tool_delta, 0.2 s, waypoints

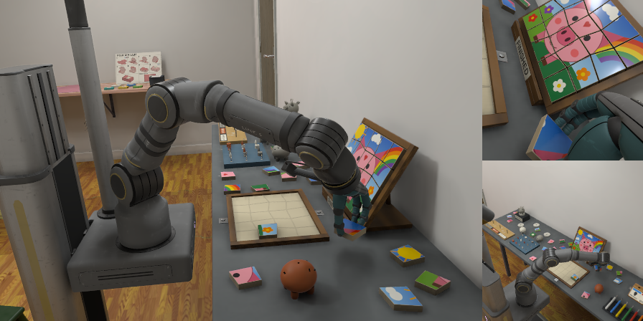R 188 359 619, 0 100 0, 77 0 64, 40, tips 13 13 104, 20 65 105, 6 65 106. Base. Camera 420, -2 33 94, 100 5 0

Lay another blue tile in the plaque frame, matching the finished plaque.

R601516490500501550486t501512498i499494499m500494499 B500500500
